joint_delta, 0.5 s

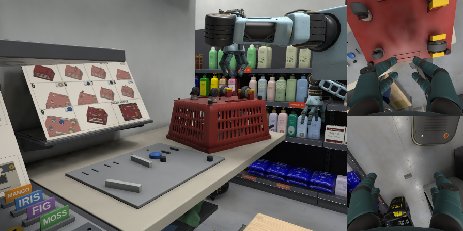R joints -12 15 7 126 18 -115 -87, 334 -301 46, 0 0 -100, 0 100 0, 112, tips 19 -66 131, 19 66 131, -19 66 131, -19 -66 131. L joints 87 66 -68 124 -80 106 -39, 379 243 298, -1 0 -100, -13 -99 0, 30, tips 19 23 131, 19 -23 131, -19 -23 131, -19 23 131. Torso joints 740. Base. Camera -417 1023 303, 84 -51 -17, -52 -85 0

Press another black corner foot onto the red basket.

R499500500501500500500500 L469639509555501471414501t500501500i500500500m500499500r500501500 B500500500
